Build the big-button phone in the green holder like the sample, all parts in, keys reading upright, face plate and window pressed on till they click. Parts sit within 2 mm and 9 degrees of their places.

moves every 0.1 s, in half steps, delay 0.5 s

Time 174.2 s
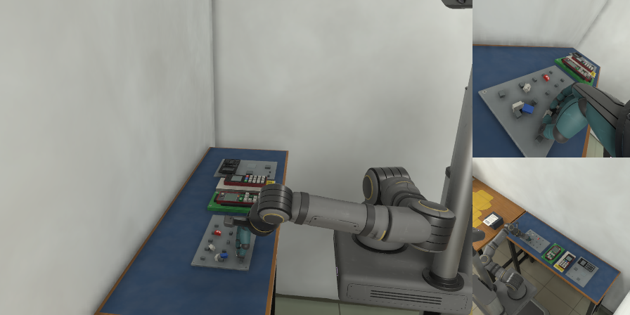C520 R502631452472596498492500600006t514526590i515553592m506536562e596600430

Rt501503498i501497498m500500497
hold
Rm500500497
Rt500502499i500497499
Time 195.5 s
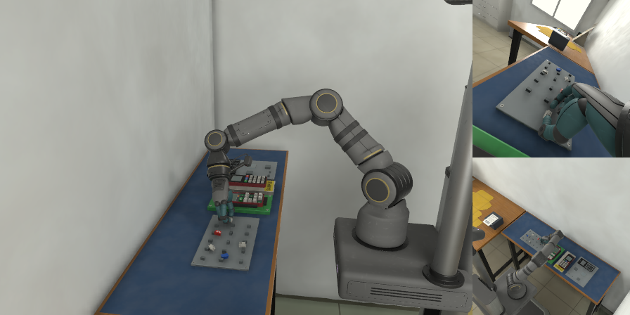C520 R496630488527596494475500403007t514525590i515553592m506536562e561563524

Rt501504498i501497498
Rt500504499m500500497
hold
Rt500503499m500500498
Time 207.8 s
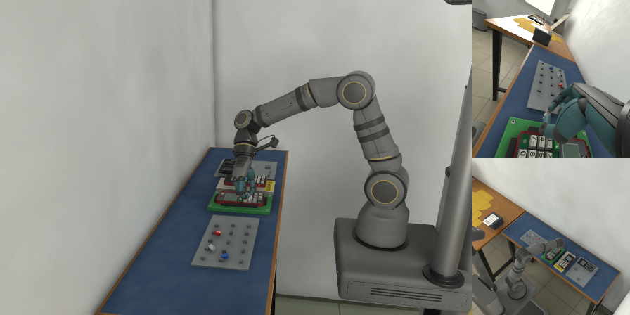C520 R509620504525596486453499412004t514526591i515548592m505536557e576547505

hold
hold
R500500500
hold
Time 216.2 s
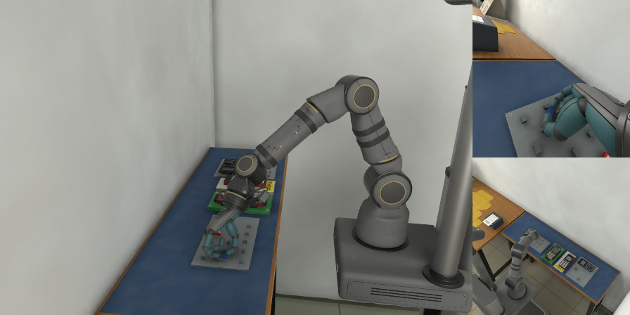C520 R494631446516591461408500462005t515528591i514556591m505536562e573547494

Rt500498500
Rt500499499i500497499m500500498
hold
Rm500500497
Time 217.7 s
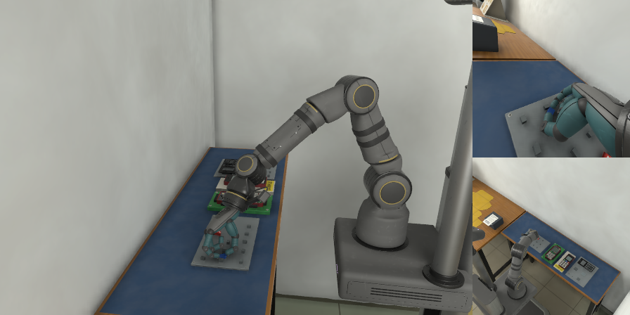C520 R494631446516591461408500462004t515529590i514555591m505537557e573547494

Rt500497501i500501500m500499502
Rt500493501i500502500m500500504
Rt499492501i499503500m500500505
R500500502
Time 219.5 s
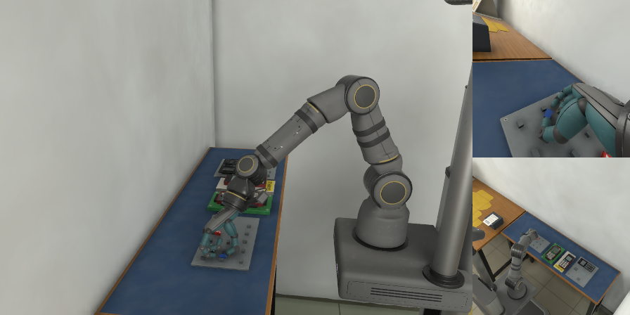C520 R492631446514591460406500467014t514521591i514558591m505537563e573547494

Rt500502500i500495500
Ri500495500
Rt500501500i501495500
Rt500498500i500499500
Rt500501499i500499499m500500498
Rm500500497
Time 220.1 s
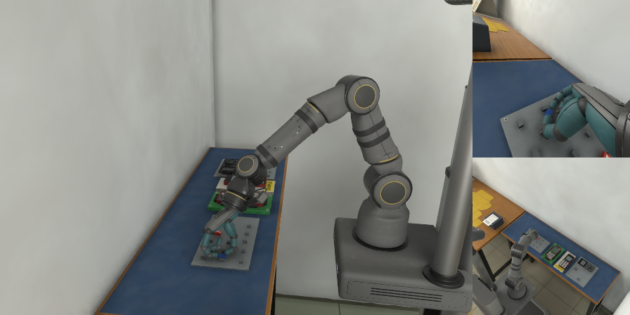C520 R492631446514591460406500467007t515525590i515553591m505537563e573547494

Rt500502499i500498499
Rm500500497
hold
Rm500500498
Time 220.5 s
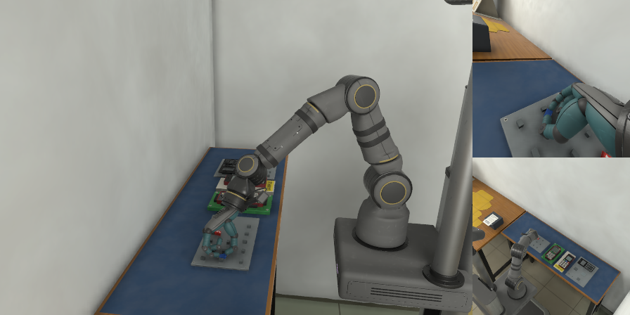C520 R492631446514591460406500467006t515525590i515550591m505537562e573547494

hold
R499492508504500502500
R500478518512502505500
R500470538529500509500
R500470562551500517500
R498478582568500523500
R497486592578500526500
R499492594580500526500
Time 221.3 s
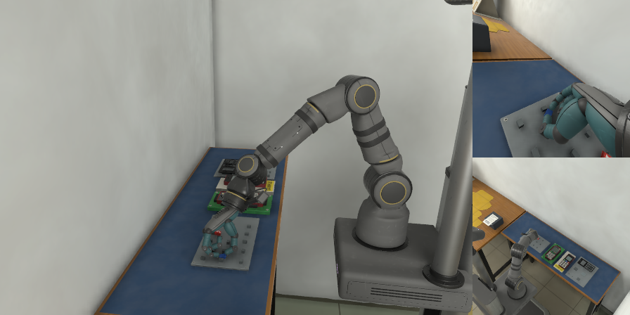C520 R492630446514591461406500467005t515526590i515550592m505537558e573547494

R497498592578500526500
R497502592578500528500
R497510592580500528500
R495516592580500528500
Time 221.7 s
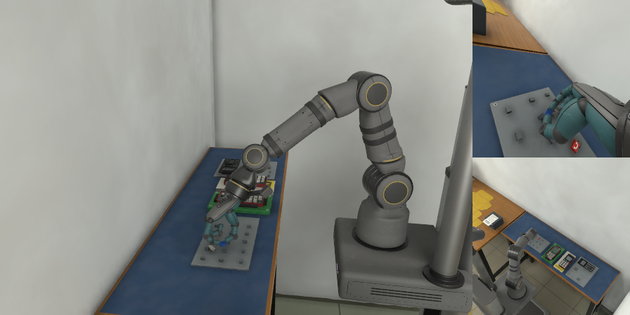C520 R492627455506598483406500467005t515526590i515550592m505537558e580544492

R494520578568500525500
R494522558552498519500
R497520534531498513500
R500514516
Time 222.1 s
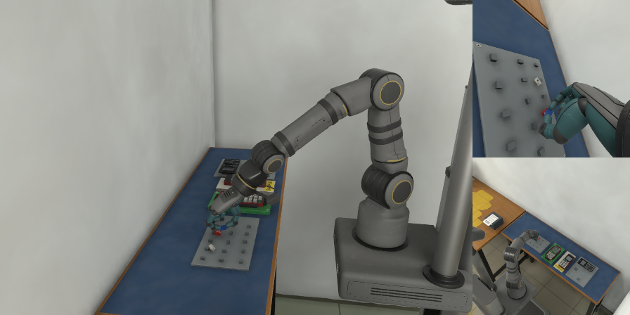C520 R491626472492596527405501468005t515526590i515550592m505537558e586543490

R502508504
R502504500
R500504498
hold
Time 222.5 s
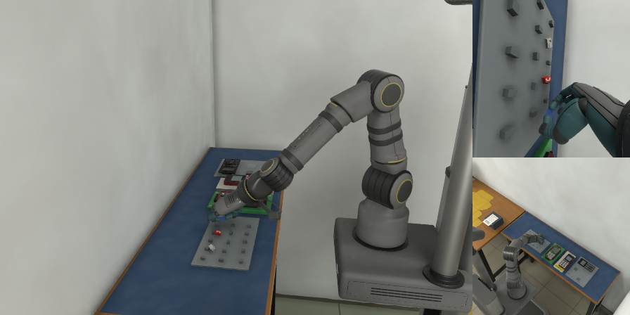C520 R490628486480578560405501468005t515526590i515550592m505537558e584544487

hold
hold
R500500502t500501500
Ri500499500
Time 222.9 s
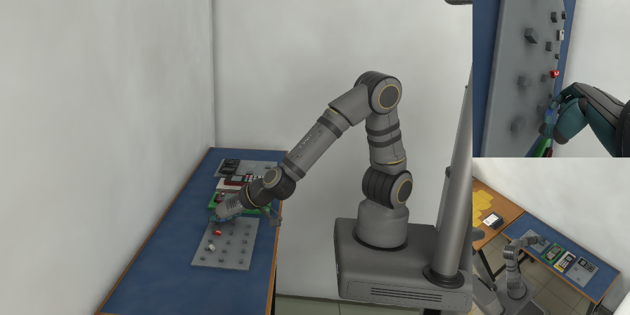C520 R490630489476571567406500467005t515526590i515550592m505537558e583544486

Rt500499500i500501500
Rt500498500i500502500
Rt500497500i500503500
Rt499495501i499507500m500500502
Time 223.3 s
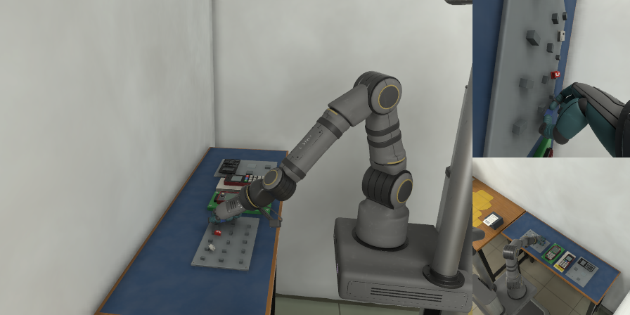C520 R490630488477571567406500467005t515526590i515550592m505537558e582544486

Rt500497500m500500503
Rm500500504
hold
Rm500500502
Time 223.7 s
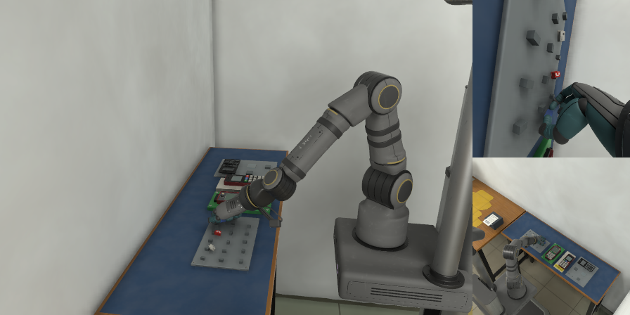C520 R490630488477571567406500467006t514525590i515551592m505537558e583544486

hold
hold
R500492504492502497500
R499484506481502492500
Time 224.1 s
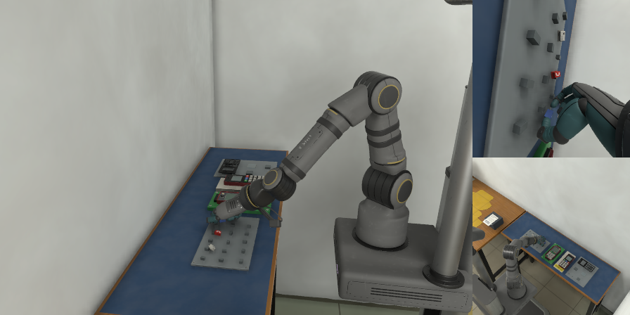C520 R490630488477571567406500467014t514521590i514557592m505537560e582544486

R497482508465500486500
R497486508452500481500
R497490510446500481500
R495490510447500483500
R495492510451500485500
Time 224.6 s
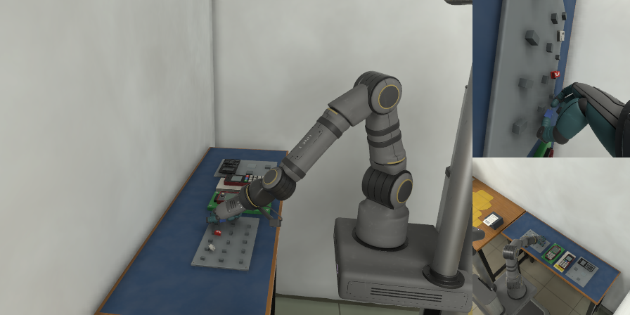C520 R491630489477572566405500468014t514521590i514558592m505537562e583544486

R495494510453500487500
R495498510455500485500
R495498510449500483500e481504530
R495502512436500478500
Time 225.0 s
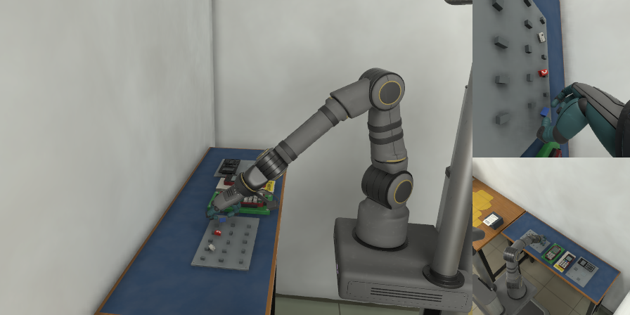C520 R491629489486589545405502468014t514521590i514558592m505537562e586543490

R495502514418500474500
R493504513408500473500
R491506511408498473500
R493508511422500476500
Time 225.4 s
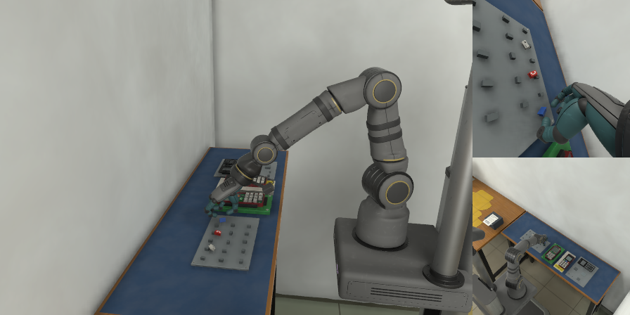C520 R490628490493597523405501468014t514521590i514558592m505537562e586543494

R497510508441500482500
R499508506465500488500
hold
R500502500
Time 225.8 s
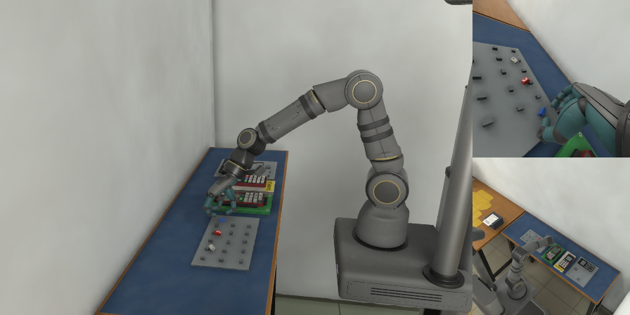C520 R490629491509597476405501468014t514521590i514558592m505537562e578545501

hold
hold
hold
hold
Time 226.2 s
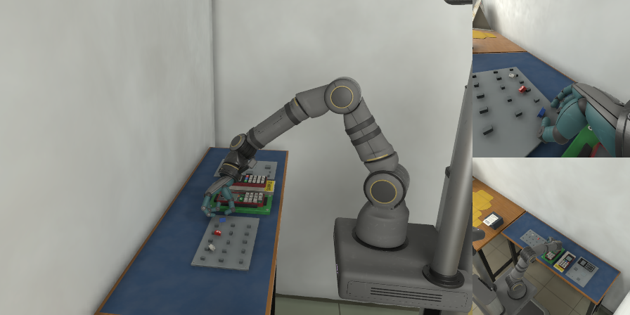C520 R490630491518583447405500468014t514521590i514558592m505537562e569551509

R500502500
hold
R500502498
hold
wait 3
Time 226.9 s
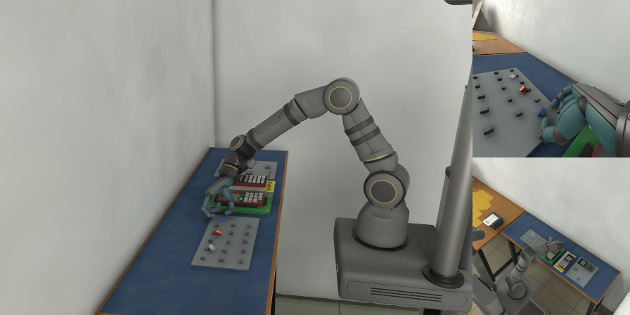C520 R490630491519582446405500467014t514521590i514558592m505537562e569551510

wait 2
R502502496
R505506490
R505508486
R503506488500498500500
R503504492
hold
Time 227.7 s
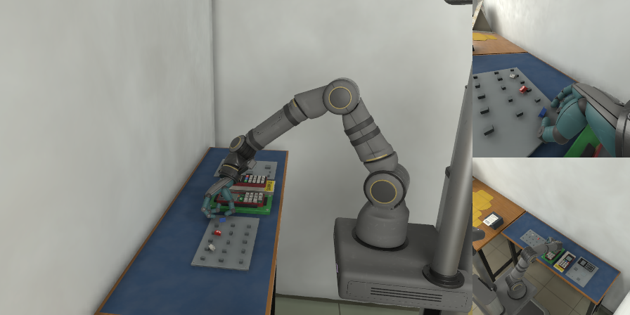C520 R490630491519582446405500467014t514521590i514558592m505537562e568551510

hold
hold
Rt500503500i500497500
Rt500505500i500495500
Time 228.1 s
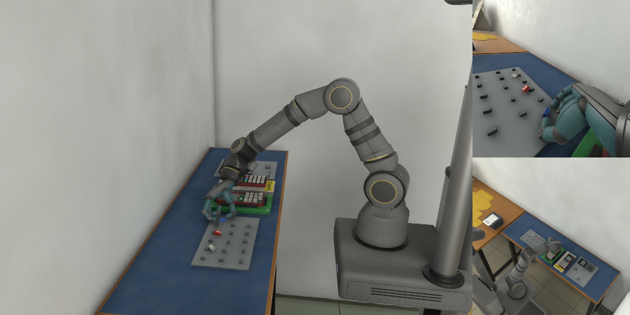C520 R490631489519582446406500467014t514521590i514558592m505537562e569551510

hold
Ri501495500
Rt500502500i501495500
Ri501495500
Rt500502500i500495500
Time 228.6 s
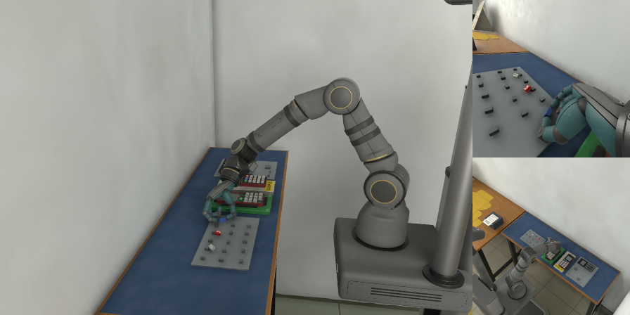C520 R491631488519582446406500467012t514522590i514557592m505537562e569551509

Rt500499499i500499499
Rt500500499i500499498m500500498
Rt501503499i501497499m500500497
hold
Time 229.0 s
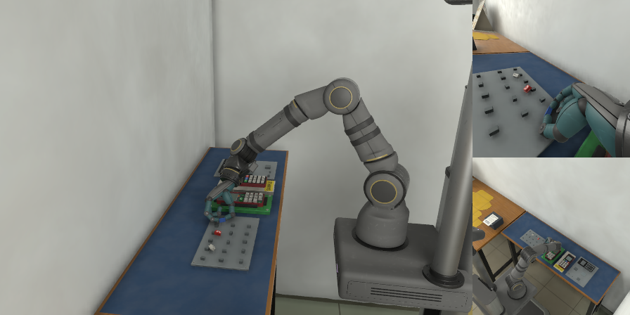C520 R491632488519582446406500467005t515526590i515551592m505537562e569551509

Rm500500497
Rt500502499
hold
R500498500
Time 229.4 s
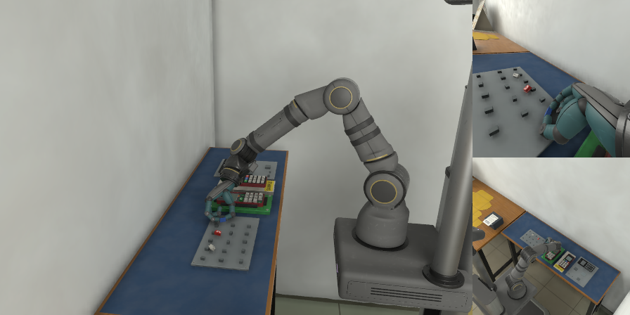C520 R491632488519582446406500467005t514525590i515550591m505537561e569551509

R500490500508500503500
R500482500521500508500
R500478498545500516500
R503482494564500522500
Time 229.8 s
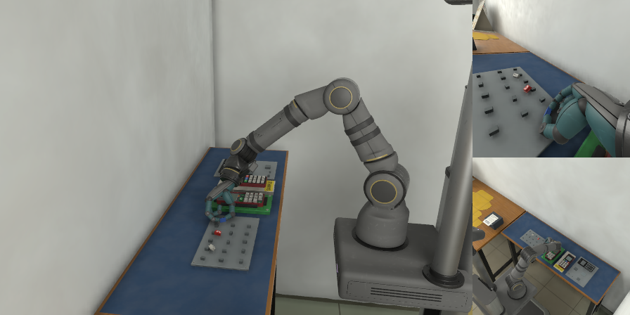C520 R491632488519582446406500467005t515525591i516549592m505537558e569551509

R503486492580500528500
R505490494584500528500
R502492496576500526500
R500494498562500522500
